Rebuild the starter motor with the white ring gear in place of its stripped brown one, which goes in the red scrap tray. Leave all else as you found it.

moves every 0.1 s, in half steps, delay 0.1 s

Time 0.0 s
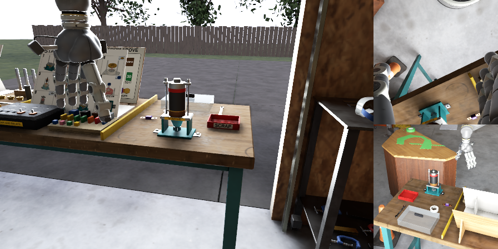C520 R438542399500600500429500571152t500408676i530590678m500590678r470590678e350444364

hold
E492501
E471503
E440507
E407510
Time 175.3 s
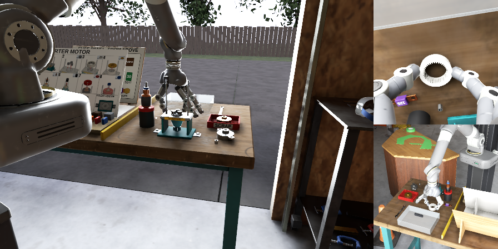C520 R485575506500600500591500459052t500461676i530612667m500537678r470612667e457444435

R501440493500496500500i500492505r500492505
R502418484500488500500
R506404459500468500500i500493504r500493504
R509402433500446500500
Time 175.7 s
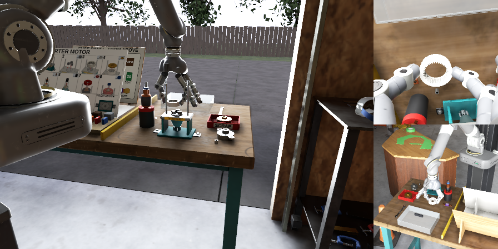C520 R486558502500600500596500470052t500461676i530604672m500537678r470604672e454434426

R511406415499430502500e498436405
R512412406497424500500i500497501r500497501
R515418405497424500500
R513420409497426500500i500498501r500497501
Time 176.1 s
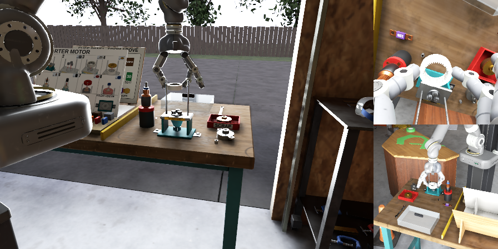C520 R488539483501600501597499525052t500461676i530598675m500537678r470598675e451420405

R510424412496428502500i500496501r500496501
R509428416496432502500
R510448422497434500500
R510480425499438502500
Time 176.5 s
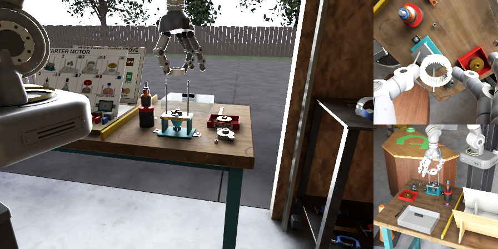C520 R490524464501600501571498571052t500461676i530594676m500537678r470594676e441412389

R508522441498452503500
R506566469496476502500
R503592492497494500500
R502598501
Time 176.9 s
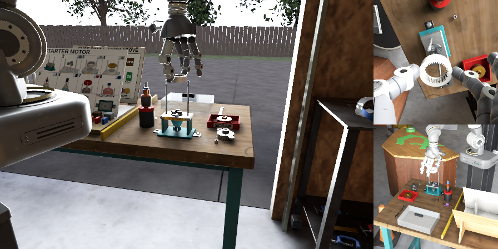C520 R492538456499600500553501585052t500461676i530594676m500537678r470594676e444413388

R498588499
R498572499
R499548502
R500520500
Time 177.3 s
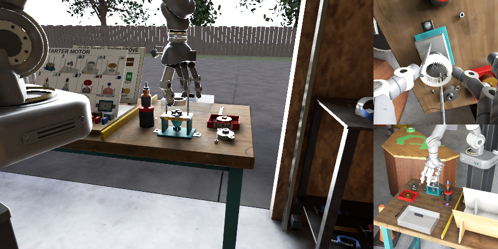C520 R491552456499600500553501585052t500461676i530594676m500537678r470594676e452417394

hold
hold
hold
R499510502
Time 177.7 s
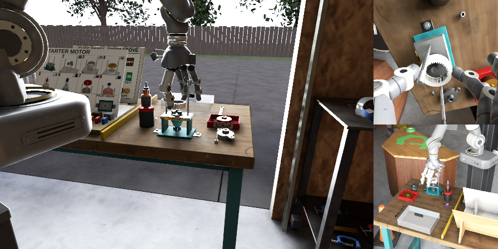C520 R492552456500600500553500585052t500461676i530594676m500537678r470594676e452417394

R497518500
R497522500
R500520500
R500520500
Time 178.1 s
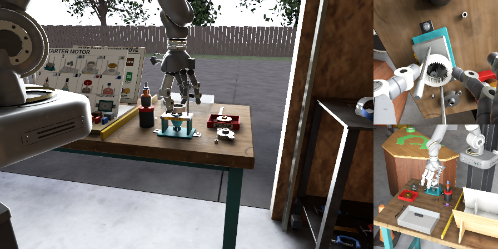C520 R491556456500600500553500585052t500461676i530594676m500537678r470594676e454418396

R500518500
R500512500
hold
hold
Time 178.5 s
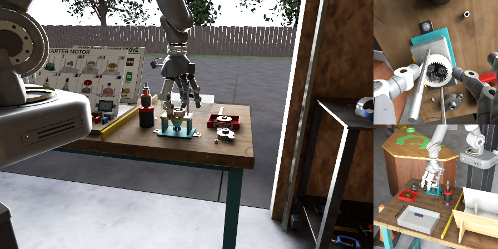C520 R491559456500600500553500585052t500461676i530594676m500536678r470594676e456419397

Rt500507500i500502500m500488499r500502500
Rt500493504i500510496m500504503r500510496
Rt500469506i500520489m500526505r500516491
Rt500456502i500524485m500548501r500521486
Rt500457497i500521485m500542498r500519487
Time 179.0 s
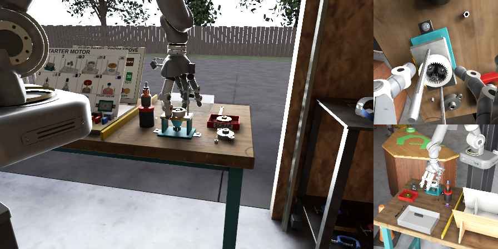C520 R491559456500600500553500585101t500437682i530613666m500561683r470609668e456419397

hold
Rm500513496r500507494
Rt500493498r500504497
Rt500495498
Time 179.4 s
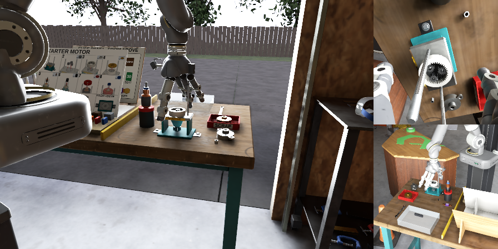C520 R491559456500600500553500585152t500410677i530624657m500589678r470623658e456419397

R500494500t500505499m500492500
R500484500t500511499m500488500
R500472500t500510499m500489500
R500460500t500509499m500490499
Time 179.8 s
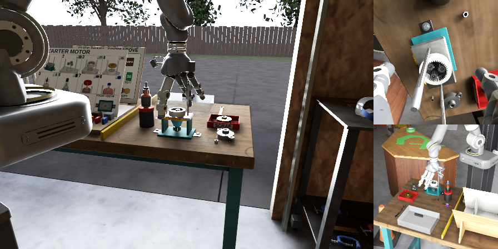C520 R491556456500600500553500585136t500419676i530624657m500578678r470625657e454418396

R500446500t500507500m500489500
R500430500t500507500m500489500
R500416500t500507500m500488500
R503408502t500507500m500489500
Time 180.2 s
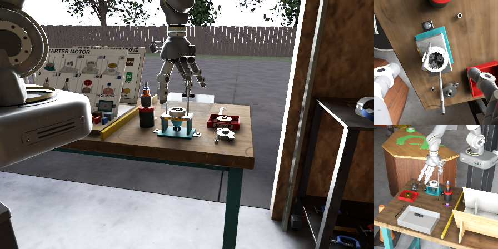C520 R491541456500600500553500585115t500427676i530624657m500565678r470625657e446413390

R520416510499508502500t500507500m500488500
R544434524499516502500t500508499m500488500
R567458537499522502500t500509499m500488499e542516517
R580484544499526502500t500509499m500488493e562526531
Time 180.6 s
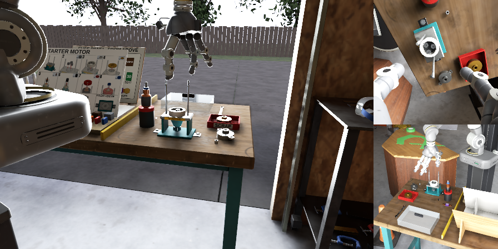C520 R500525461500600500562500579091t500435676i530624657m500550678r470625657e446413389

R584498545500530500500t500509500m500488488e567534541
R584504548500530500500t500510500m500487484
R584502548500528497500t500510500m500489488
R584502548500528497500t500510498m500490494
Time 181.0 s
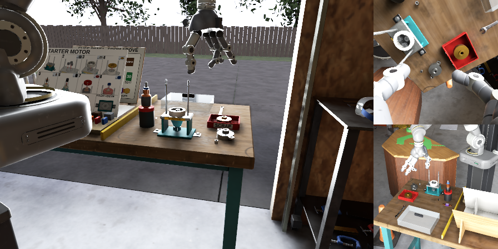C520 R518525471499600499578501563064t500446676i530624657m500533662r470625657e461422399

R580508544501528498500t500512491m500492499
R575522540501526498500t500512487m500495500
R560538531501520498500t500512485m500497500
R537556521501512498500t500511489
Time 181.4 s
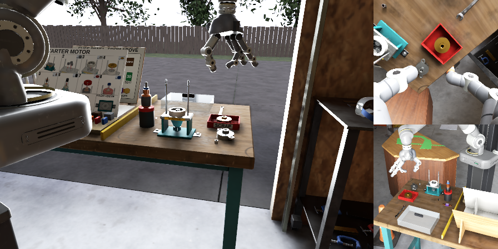C520 R534530480499600499588501547041t500462664i530624657m500526660r470625657e472434409

R517566511502506497500t500508494
R505570504t500506499
R500572500501500498500t500505501
R498572499t500499501m500497499
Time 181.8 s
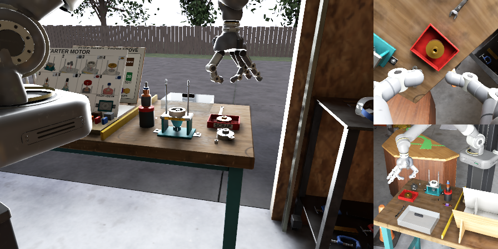C520 R537547481500600499590500544031t500471658i530624657m500525660r470625657e476439413

R498572499t500503500m500499500
R500570500
R500562500m500501500e519522505
R500548500
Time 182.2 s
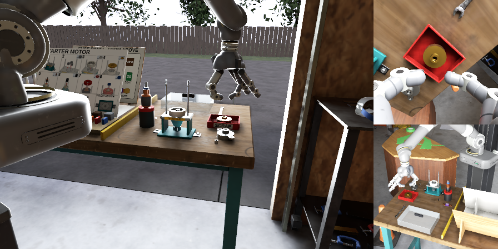C520 R537562481500600499590500544028t500472658i530624657m500524660r470625657e480445415

R500528497
R498510499
R500502500
hold
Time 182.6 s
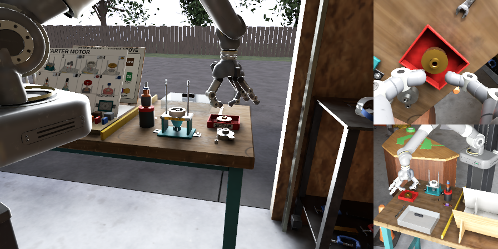C520 R537564481500600500590500544028t500473658i530624657m500525660r470625657e481446416

hold
R500520500
R500540500
R500546500
R500536500
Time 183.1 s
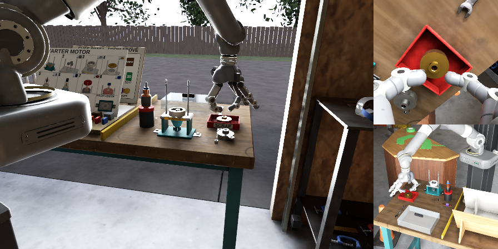C520 R537571481500600500590500544028t500473658i530624657m500525660r470625657e483449417

R498524499
R500516500
hold
R500502500
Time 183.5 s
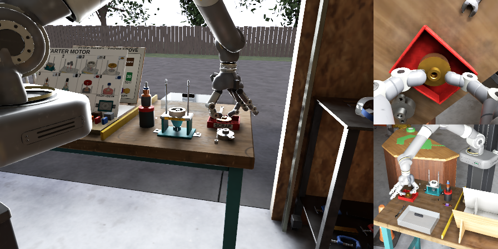C520 R537575481500600500590500544028t500473658i530624657m500525660r470625657e484451418

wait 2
Rt500504500m500495500
hold
Rt500504500m500495500
Rt500504500m500495500
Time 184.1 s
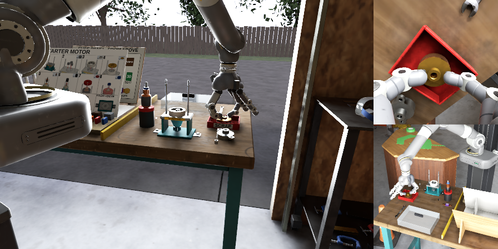C520 R537575481500600500590500544022t500476658i530624657m500521660r470625657e484451418

Rm500495500
Rt500499500m500495500
Rt500499500m500499500
Rt500502498i500499501m500496497r500499501
Ri500497502r500497502
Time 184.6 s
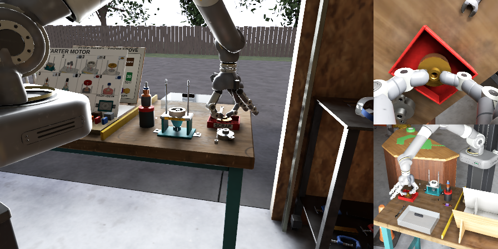C520 R537575481500600500590500544014t500478657i530622659m500515659r470622659e484451418

Rt500504498i500497503m500495498r500496503
R500492500i500498502m500496499r500497503
R500478500i500495504r500495504
R500454500t500504499i500498502m500496499
R500428500i500499501m500495498
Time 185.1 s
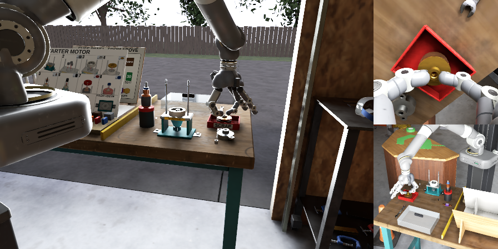C520 R537568481500600500590500544013t500479658i530619662m500515660r470617663e482449417

R497404498500498500500t500505498i500498501m500494497r500497502
R489384494500496500500t500505498i500499501m500492496r500497502
R468386483499490502500t500506498i500498501m500491496r500496503
R439406465499478502500t500506497i500496503m500490495
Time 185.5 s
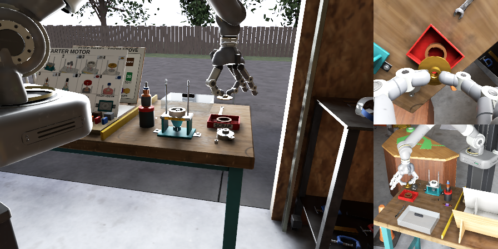C520 R533547479500600500588500548013t500479658i530618663m500515660r470614665e475437411

R416426452499470502500t500507497i500497502m500489495r500497502e439426438
R402438444499466502500t500508496i500495503m500489494r500497502e432428435
R399446442499464502500e423434436
R397448443499464502500t500509495i500495503m500487493r500497502
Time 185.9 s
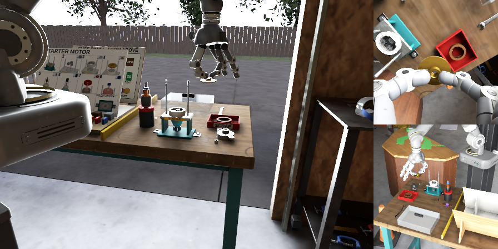C520 R510531466501600501571499571012t500479659i530611667m500515660r470610668e459420397

R399462444497464500500i500496503m500486493r500497502
R405484446496466502500t500510495i500496503m500486492r500496502
R428522462498476503500i500496503m500485492r500497502
R465564480498488503500t500511494i500496502m500484491r500497502
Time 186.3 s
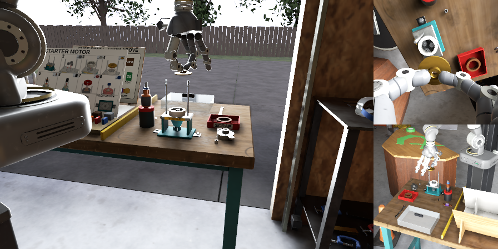C520 R492531457501600501554499584012t500479659i530607670m500515660r470607670e443412387

R489592494
R498598499t500512493i500497501m500483490r500497502
R498584499
R498566499t500513493i500497502m500482489r500497502
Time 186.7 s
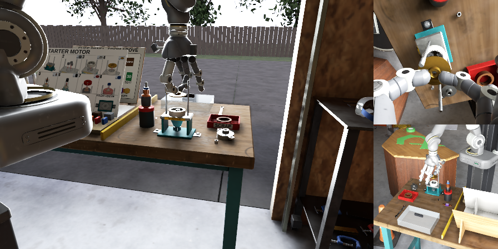C520 R492549456500600499553501585012t500479659i530603672m500515660r470604672e452416393

R500542500
R500518500t500513492i500497502m500480488r500497501
hold
R498498499t500514491i500497501m500479487r500498501
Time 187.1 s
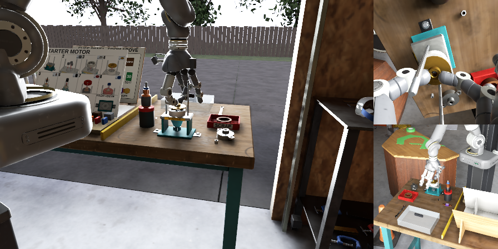C520 R492555456500600499553501585012t500479659i530601674m500515660r470600674e455418395

Rt500515491i500497501m500478487r500497501
R500504500i500497502m500478486r500496502
R503510500
R503514500t500515490i500497501r500497501
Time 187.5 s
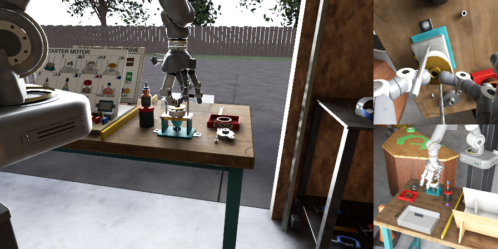C520 R492557456500600499553500585012t500479659i530597676m500515660r470597675e455418396

R503516500
R500512500
hold
hold
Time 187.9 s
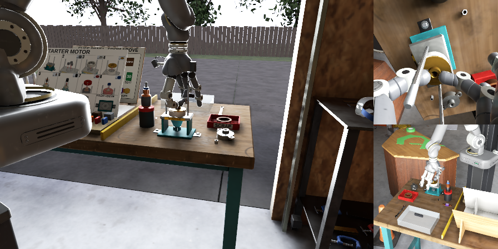C520 R492558456500600500553500585012t500479658i530595676m500515660r470595676e456419396

R501498498
R501492498
R500490500
hold
hold
